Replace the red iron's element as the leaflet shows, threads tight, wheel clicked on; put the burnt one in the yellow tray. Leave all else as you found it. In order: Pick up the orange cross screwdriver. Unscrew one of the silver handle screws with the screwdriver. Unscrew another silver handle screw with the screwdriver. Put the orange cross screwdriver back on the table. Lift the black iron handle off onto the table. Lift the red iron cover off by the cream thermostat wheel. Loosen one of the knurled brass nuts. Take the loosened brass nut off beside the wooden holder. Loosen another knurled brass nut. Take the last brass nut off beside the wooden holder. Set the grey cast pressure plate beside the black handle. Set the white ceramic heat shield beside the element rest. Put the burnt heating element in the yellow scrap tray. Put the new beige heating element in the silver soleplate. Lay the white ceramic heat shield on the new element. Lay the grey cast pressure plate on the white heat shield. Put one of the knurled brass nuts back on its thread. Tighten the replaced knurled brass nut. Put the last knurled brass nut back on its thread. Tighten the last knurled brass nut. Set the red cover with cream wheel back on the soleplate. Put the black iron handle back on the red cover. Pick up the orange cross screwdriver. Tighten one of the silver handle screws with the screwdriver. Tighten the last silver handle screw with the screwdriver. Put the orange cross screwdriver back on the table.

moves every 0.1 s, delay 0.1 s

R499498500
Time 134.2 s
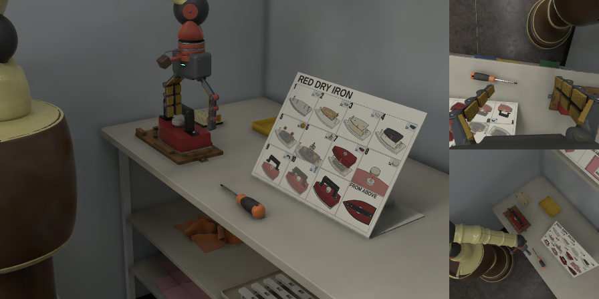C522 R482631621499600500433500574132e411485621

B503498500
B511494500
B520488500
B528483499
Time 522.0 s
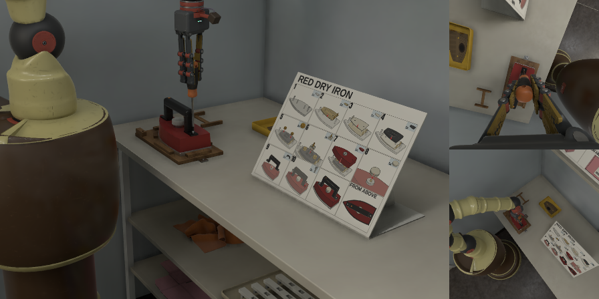C522 R480617678499600500439499421031e411478639

hold
hold
hold
R500502499500525499500
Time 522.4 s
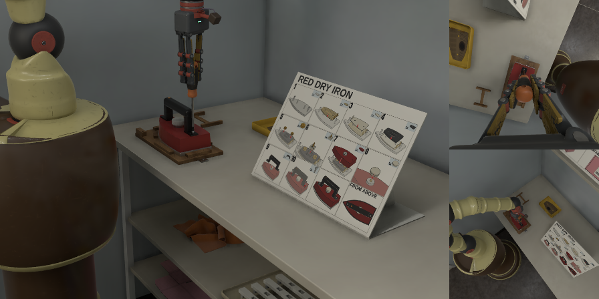C522 R480617678499600500440500420031e411478639

R499502499500550499500
R499501499500558499500
R499501499501559499500
R500501499501559499500
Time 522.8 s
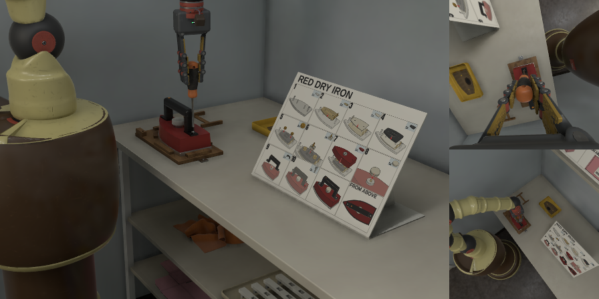C522 R480617678500600499403500477031e412478639

R500501499501559500500
R500501499501559500500
R500501499501559499500
R499501499501559499500
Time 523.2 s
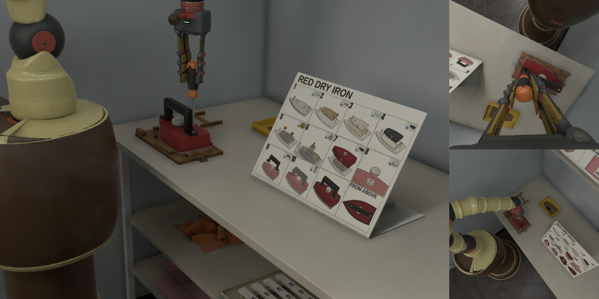C522 R480617678499600499420500560031e412478639

R499501498501559499500
R500501498501559499500
R500501499500560499500
R500501499500560499500
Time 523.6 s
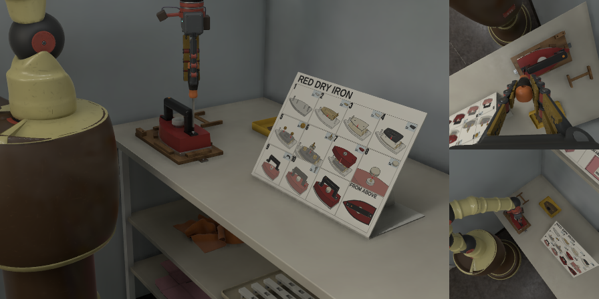C522 R480617678499600500496500600031e412478639

R500501499500559499500
R500501498501559499500
R499501498501559499500
R499501498501559499500
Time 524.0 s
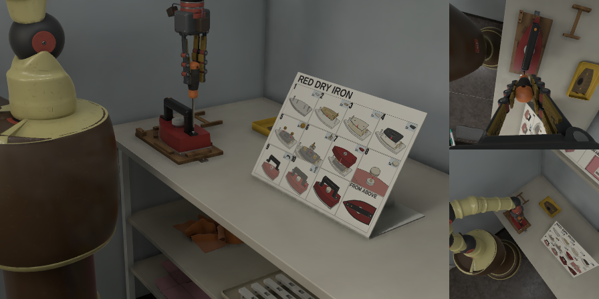C522 R480617678499600500575501567031e412478639

R500501499500559499500
R500501499500559499500
R500501499500559499500
R499501498501559499500
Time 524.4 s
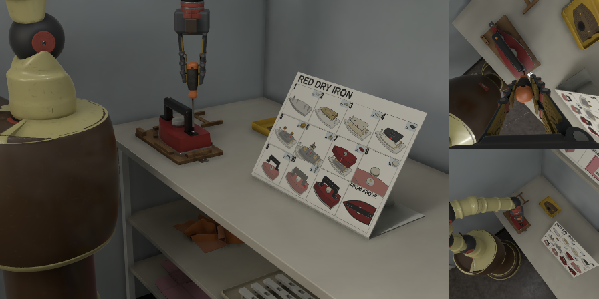C522 R480617678499600500599501485031e412478639

R499501498501555499500
R499501498500535499500
R500501499
hold
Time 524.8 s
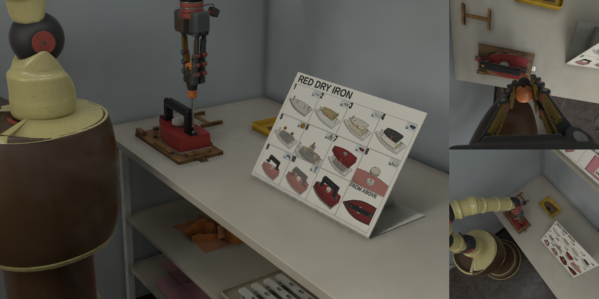C522 R480617678500600500571500429031e411478639

R500501499500501500500
hold
R499501498
R499500498
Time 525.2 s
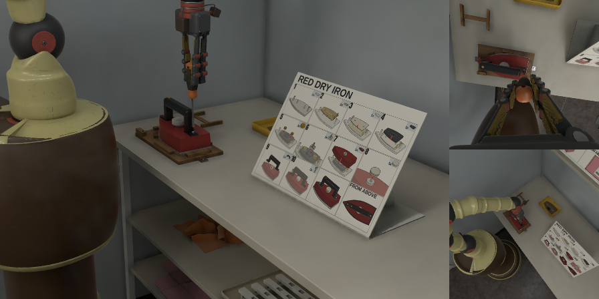C522 R480617678499600500570500429031e412478639

R499497498500500499500
R499494499500496499500
R499493499500476499500
R499496499500454500500
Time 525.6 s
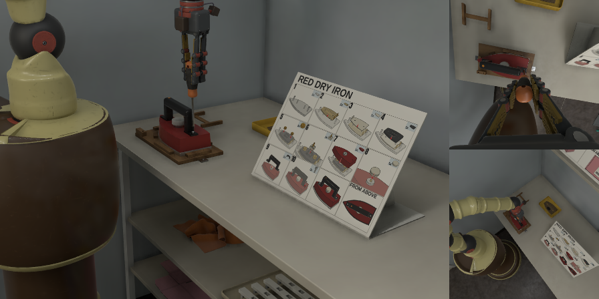C522 R480616678500600500580500441031e410478638

R499498499500444500500
R500498499500442500500
R500498499500442500500
R499498499500442500500
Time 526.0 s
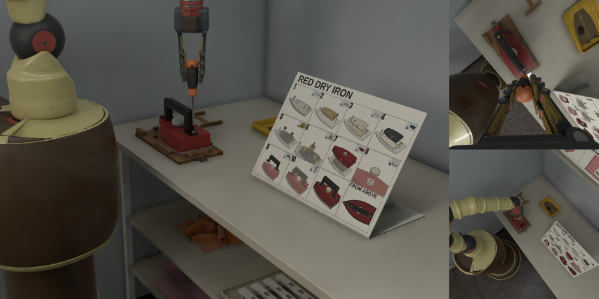C522 R480616678500600500599500512031e410478638

R499499499499442500500
R499499499499442500500
R500498499500442500500
R500498499500442500500
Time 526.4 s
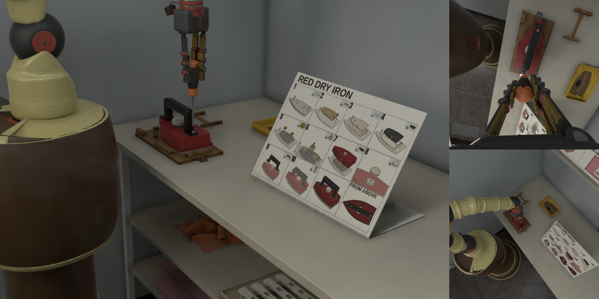C522 R480616678500600500554501584031e411478639

R499498499500442500500
R499499499500441500500
R500498499500441500500
R500498498500442500500
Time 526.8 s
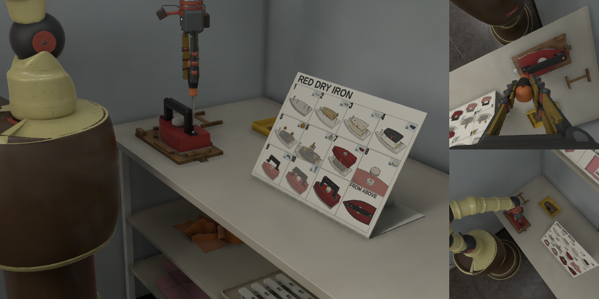C522 R480616678500600500469500595031e410478638

R500498499500442500500
R499499499500442500500
R499499499500442499500
R500499499500442499500
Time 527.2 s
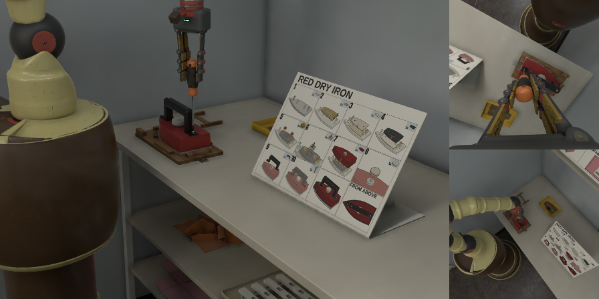C522 R480616678500600500404500527031e410478638

R500498499500442500500
R500498499499442500500
R500499499500442500500
R499501499500445500500
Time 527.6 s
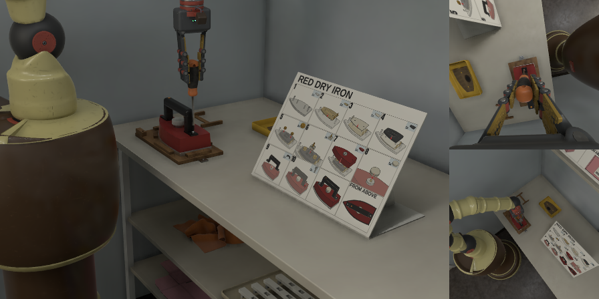C522 R480616678500600500412500452031e411478639

R499503499500466500500
R499504499500488500500
hold
hold
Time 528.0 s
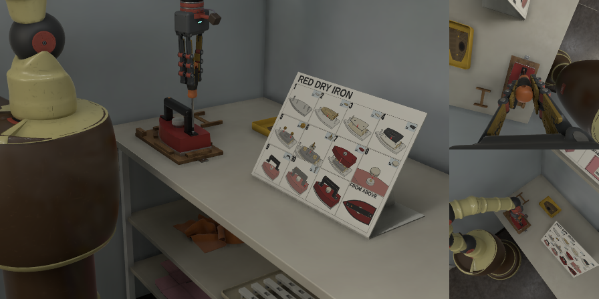C522 R480617678499600500440500420031e412478639

R499501499500525499500
R499501499500549499500
R500501499500558500500
R500501499501559500500
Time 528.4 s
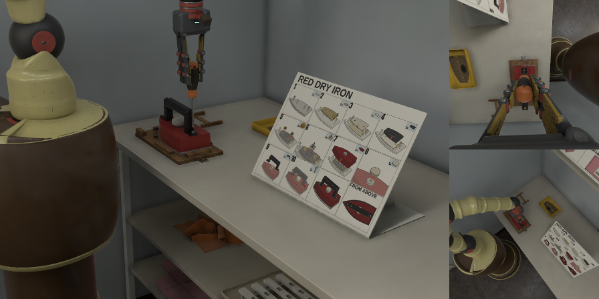C522 R480617678500600499406500466031e412478639

R500501498501560500500
R499501498501560499500
R499501499500559499500
R499501499500559499500
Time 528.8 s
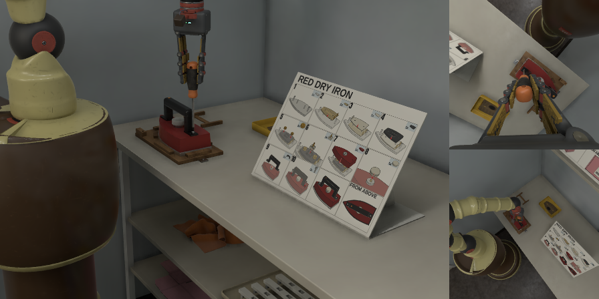C522 R480617678500600500409500541031e412478639

R500501499500559500500
R500501498501559499500
R499501498501559499500
R499501498500560499500
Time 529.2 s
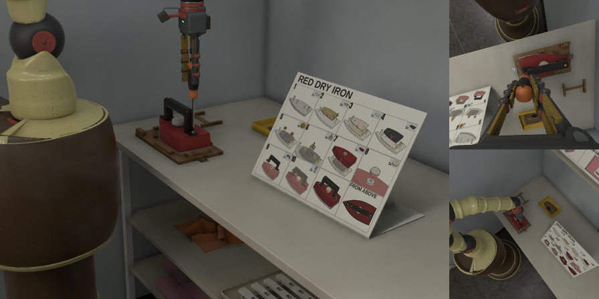C522 R480617678499600500474500596031e412478639

R500501499500560500500
R500501499500559500500
R499501498500559499500
R499501498500559499500
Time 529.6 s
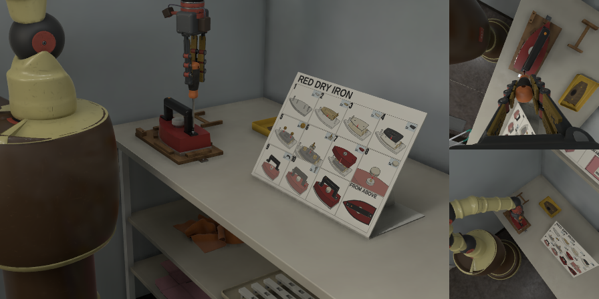C522 R480617678499600500558501582031e412478639

R499501498500560499500
R499501498500560499500
R499501499500559499500
R499501499500559499500
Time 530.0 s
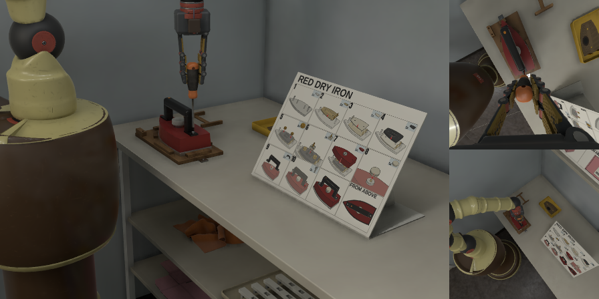C522 R480617678500600500600500507031e412478639

R500501499500559500500
R500501498500555500500
R499501498500535499500
R499501498500513499500
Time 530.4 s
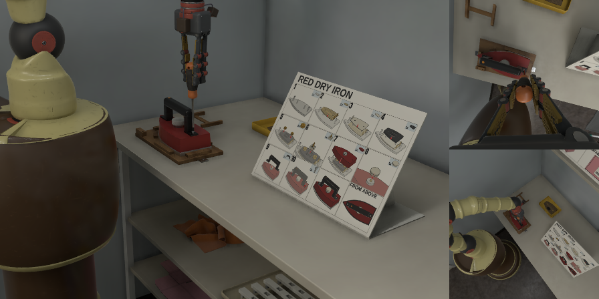C522 R480617678499600500574501433031e412478639

R499501498500503499500
hold
R499500499
R499497499
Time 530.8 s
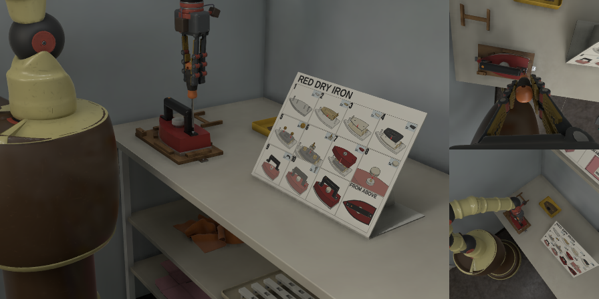C522 R480617678500600500570500429031e412478639

R499494499500496500500
R500493498500476500500
R500496498500454500500
R499498499500444500500
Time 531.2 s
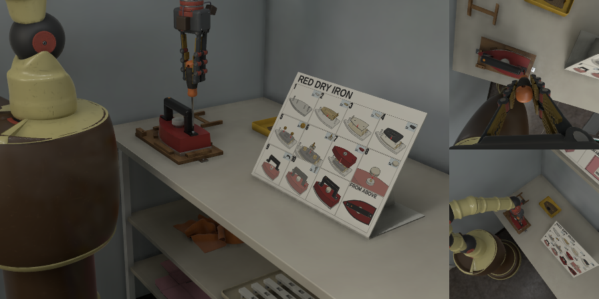C522 R480616678500600500586500449031e411478639

R499498500500442500500
R499498499500442500500
R500498499500442500500
R500499499500442500500
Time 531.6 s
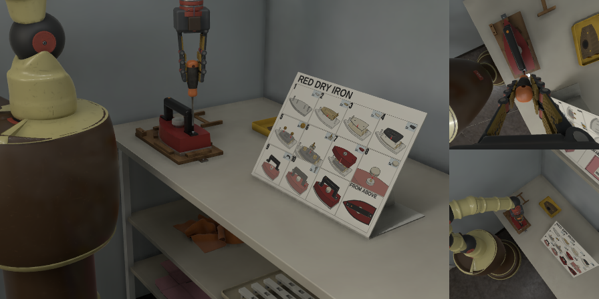C522 R480616678500600500594500533031e410478639

R499499499500442500500
R499498499500442500500
R500498499500442500500
R500498499500442500500
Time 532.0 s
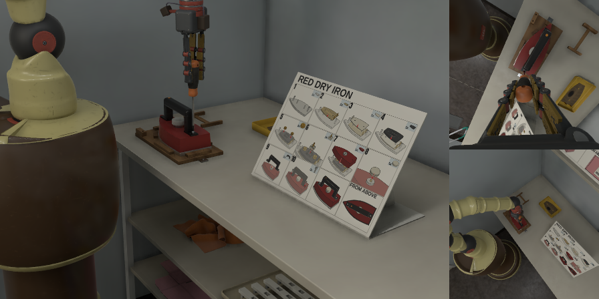C522 R480616678500600500534500594031e410478639

R500499498500442500500
R499498498500442500500
R499498499500442500500
R500498499500441499500
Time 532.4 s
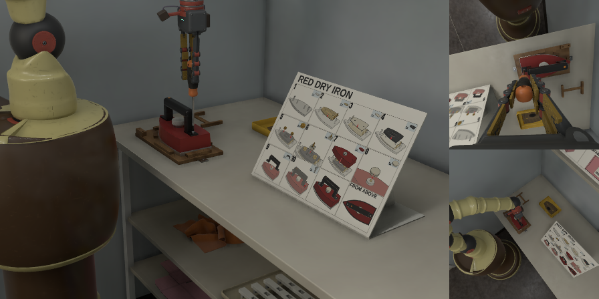C522 R480616678499600500450500586031e411478638

R500499499500441499500
R499499499499442500500
R499498499499442500500
R500498500500442500500
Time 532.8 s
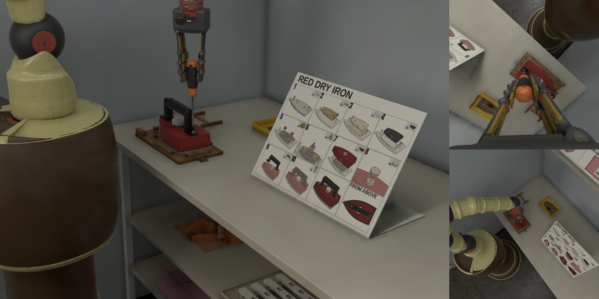C522 R480616678500600499401500516031e411478639

R500499499500442500500
R500500499500442500500
R499500499500446500500
R499502499500466500500
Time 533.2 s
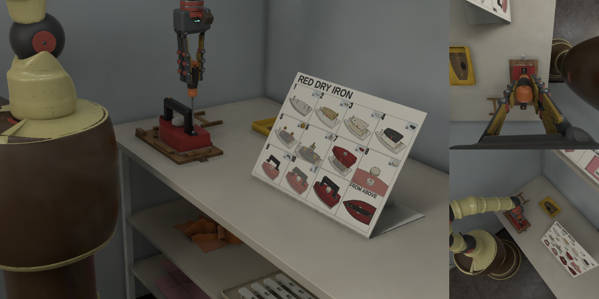C522 R480616678500600500425499434031e411478639

R499504499
R499503499501498500500
hold
hold
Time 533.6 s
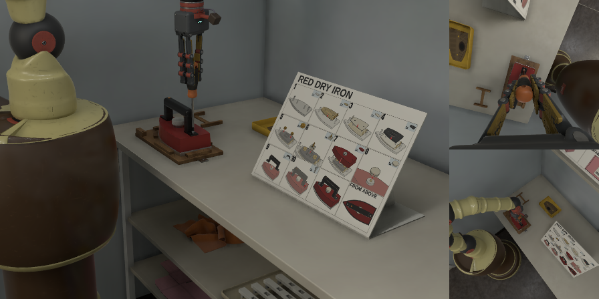C522 R480617678500600500440500420031e411478639

hold
hold
R499502499500525500500
R499502499500550499500
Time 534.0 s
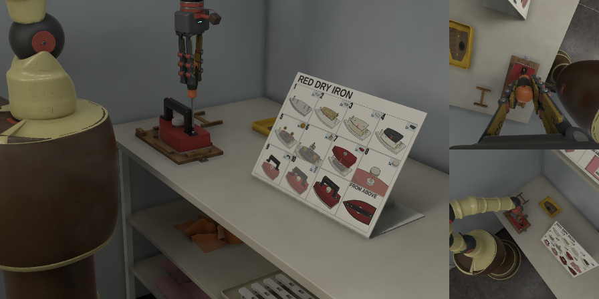C522 R480617678500600500429500430031e412478639

R499501499500558500500
R500501498501558500500
R500501498501559500500
R499501498501560499500
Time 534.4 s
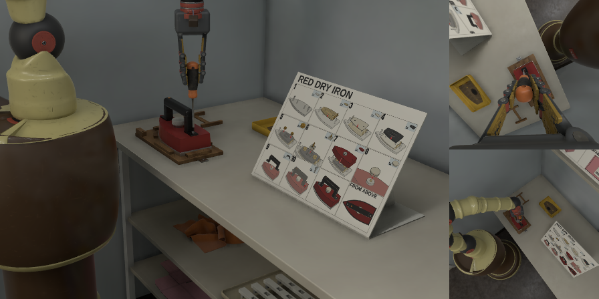C522 R480617678499600500400499498030e412478639

R499501499500559499500
R499501499500559500500
R500501499501559500500
R500501498501559499500
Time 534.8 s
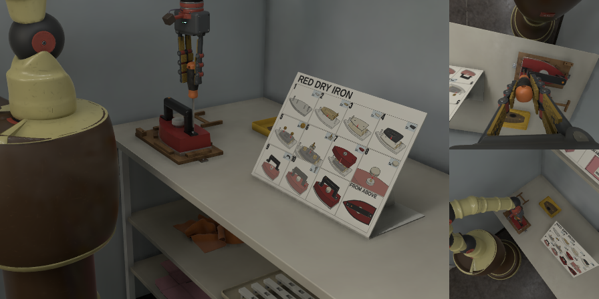C522 R480617678499600500435500576030e412478639

R499501498501559499500
R499501499500559499500
R499501499500559500500
R500501498500559500500
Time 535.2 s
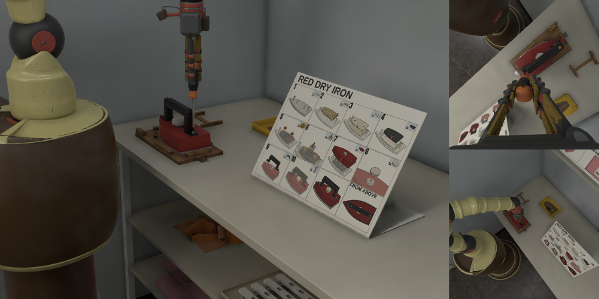C522 R480617678500600500517500598030e412478639

R499501498501560499500
R499501498500560499500
R499501499500559499500
R500501499500559500500
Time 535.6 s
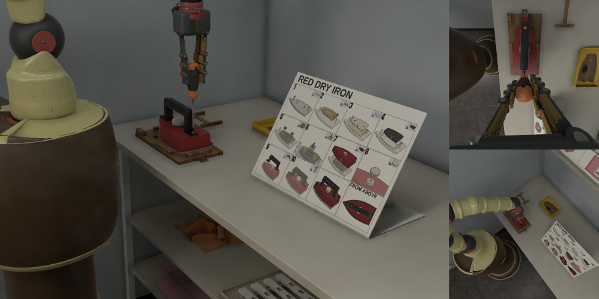C522 R480617678500600500592500539030e412478639

R500501499500559500500
R499501498500559499500
R499501498500559499500
R499501498500555499500
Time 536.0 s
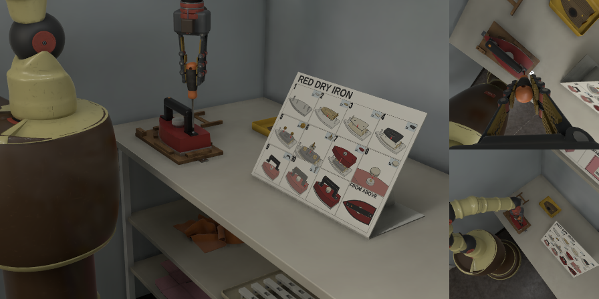C522 R480617678500600500593500464030e412478639

R500501499500535500500
hold
hold
hold
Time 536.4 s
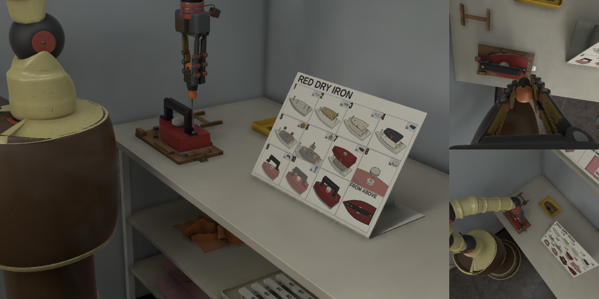C522 R480617678499600500571500429031e412478639

R499497498
R499494498500497499500
R499493499500476499500
R498496499500454500500
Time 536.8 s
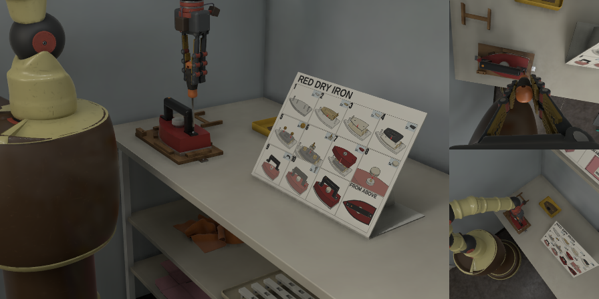C522 R480616678500600500575500434031e411478639

R499498499500444500500
R500498499500442500500
R500498499500442500500
R500498499500442500500
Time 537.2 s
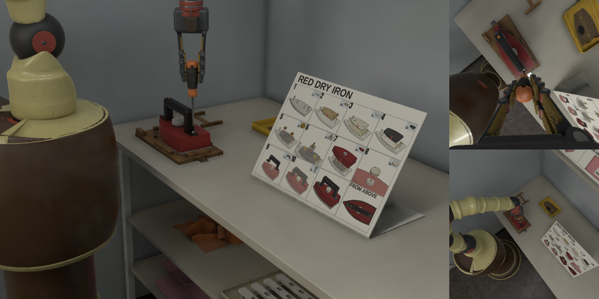C522 R480616678500600500599500512031e410478639

R499499499500442500500
R499499499500442500500
R499498499499442500500
R500498499499442500500
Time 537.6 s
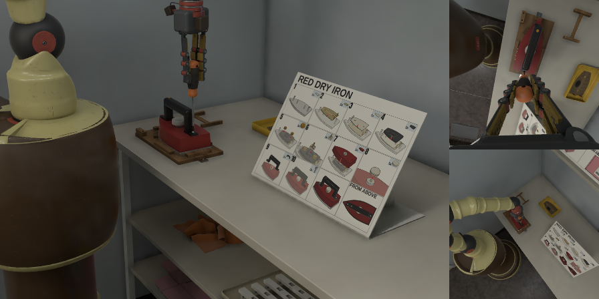C522 R480616678500600500554500584031e411478639

R500498499500442500500
R500499498500442500500
R500498498500441500500
R499498499500441500500
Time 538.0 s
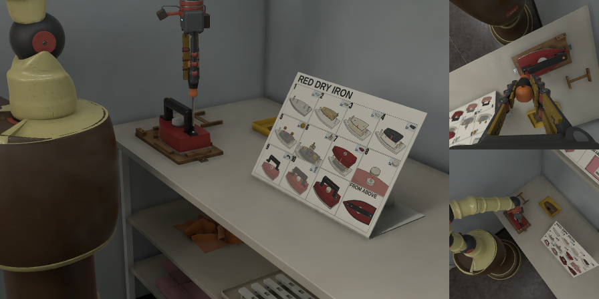C522 R480616678500600500470500595031e411478639

R500498499500442500500
R500499499500442500500
R500499499500442500500
R499499499500442499500
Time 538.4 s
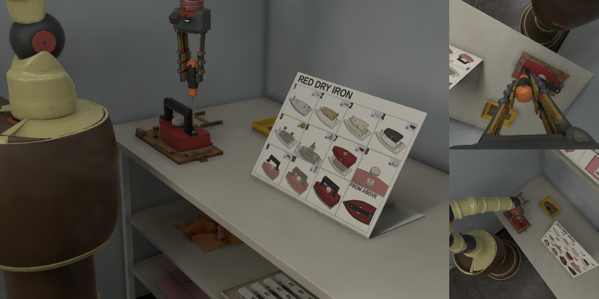C522 R480616678499600500407499537031e411478639

R499498499500442499500
R499498499500442500500
R500499500500442500500
R500501500500446500500
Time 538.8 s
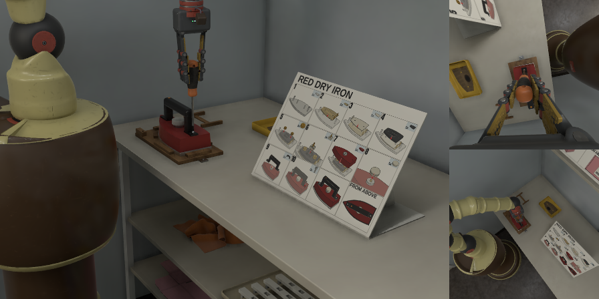C522 R480616678500600500412500452031e411478639

R500503499500466500500e503504502
R499504499500488500500
R499502499500498499500
hold
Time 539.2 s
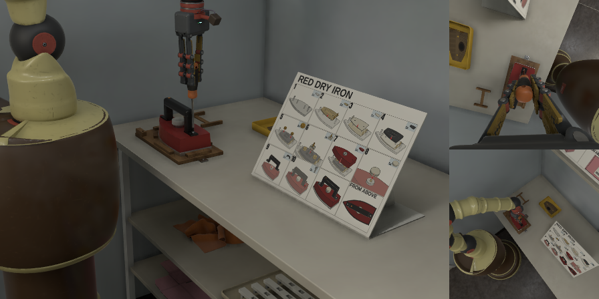C522 R480617678500600500439500420031e411479639

hold
R500501499500525500500
R500501498500549500500
R499501498501558500500
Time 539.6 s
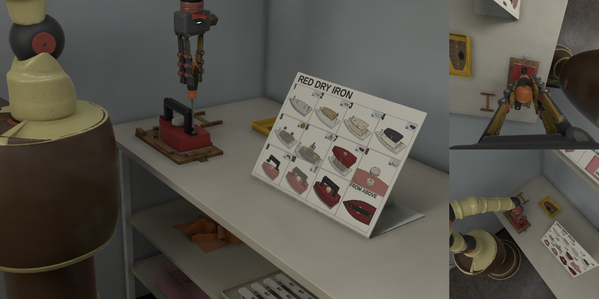C522 R480617678499600500416499446030e412479639

R499501498501559499500
R499501499500560499500
R500501499500560500500
R500501499500559500500
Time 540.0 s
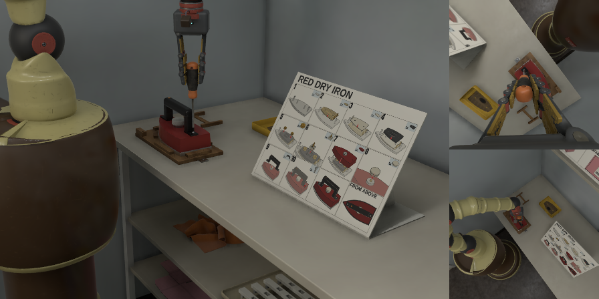C522 R480617678500600500402500520030e411479639

R499501498501559500500
R499501498501560499500
R499501498501560499500
R499501499500559499500
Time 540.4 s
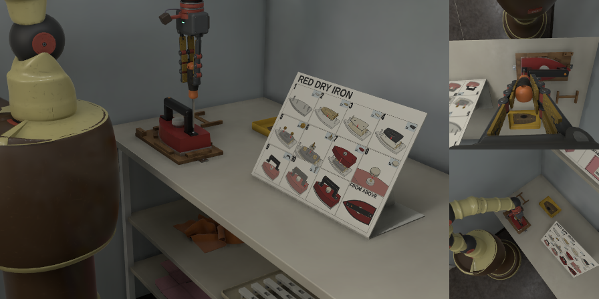C522 R480617678500600500454500589030e411479639

R500501499500559500500
R500501499500559500500
R499501498501560499500
R499501498501560499500
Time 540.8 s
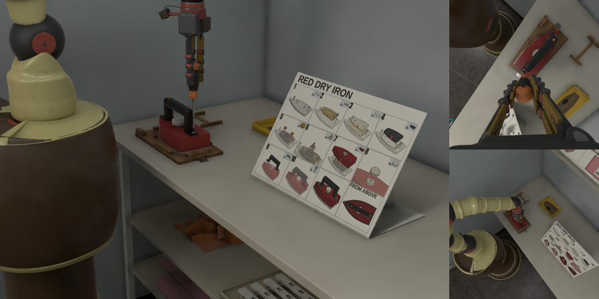C522 R480617678499600500538501592030e412479639

R499501499500559499500
R499501499500559500500
R499501499500560500500
R499501499500560499500
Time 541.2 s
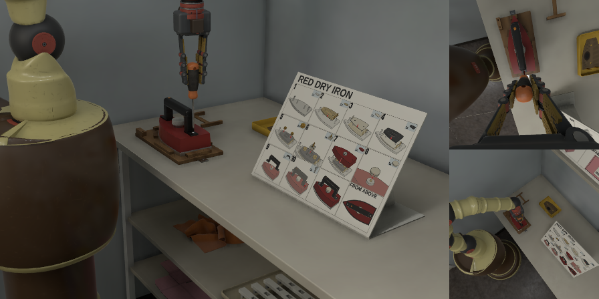C522 R480617678499600500596501529030e412479639

R499501499500559499500
R499501498501559499500
R500501498501555500500
R500501499500535500500
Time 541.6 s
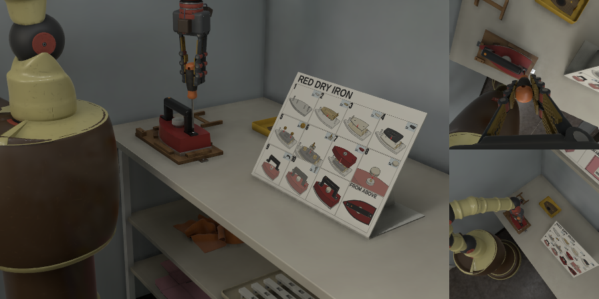C522 R480617678500600500584500445030e411479639

R500501499500513500500
R499501499500503499500
hold
hold
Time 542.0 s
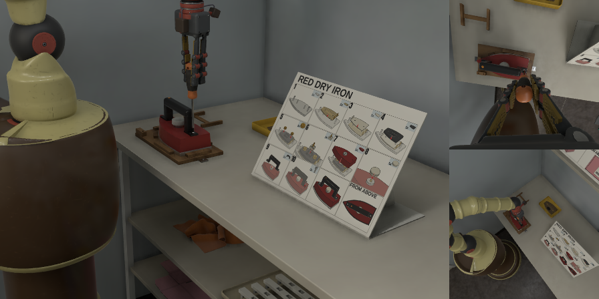C522 R480617678500600500571500429031e412479639

R499497498
R500494498500497500500
R500493499500476500500
R499496499500454500500
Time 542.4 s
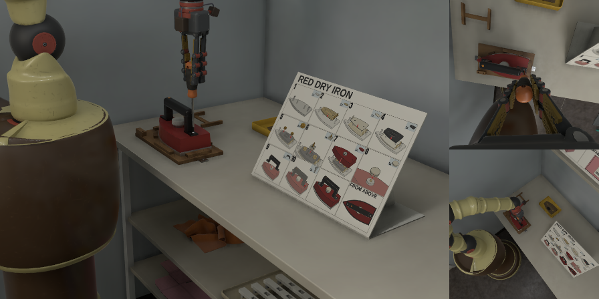C522 R480616678500600500575500434031e411479639

R499498499500444500500
R499498499500442500500
R499498499500442500500
R499498499500442500500
